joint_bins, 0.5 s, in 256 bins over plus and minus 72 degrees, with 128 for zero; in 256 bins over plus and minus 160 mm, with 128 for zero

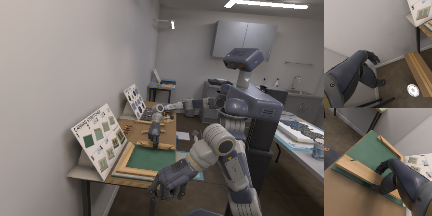R joints 28 71 -87 77 103 -67 -59, 469 -12 44, 0 1 -100, -19 98 1, 34, tips 15 20 124, 24 69 126, 7 69 125, -10 43 56, -22 42 51. L joints 102 55 -32 106 60 -109 -8, 270 554 212, 1 0 -100, -92 -39 -1, 58, tips 15 -10 125, 23 -83 125, 7 -83 125, -10 -40 66, -22 -39 59. Torso joints 581. Base. Camera 216 971 626, 22 -93 -31, -96 -26 9

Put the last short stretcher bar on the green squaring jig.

125 125 128 121 127 128 123 51 128 128 128 128 128 128 128 128 128 128 128 128 128 128 128 128 128 128 128 128 128 128 155 128 128 128 128 128 128 128 128 128 128 128 128 128 128 128 128 128 128 128
